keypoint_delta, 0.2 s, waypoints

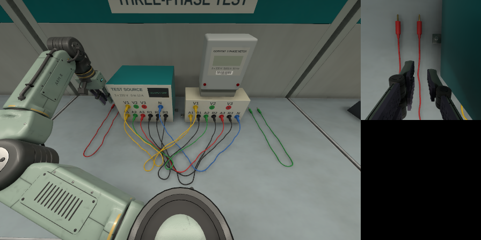R -369 362 493, 1 98 20, 100 -1 -2, 19. Base. Head 0 46. Camera 487, 0 72 70, 100 0 0

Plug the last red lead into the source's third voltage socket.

R507525567496500503496501503 B500500500 E498501
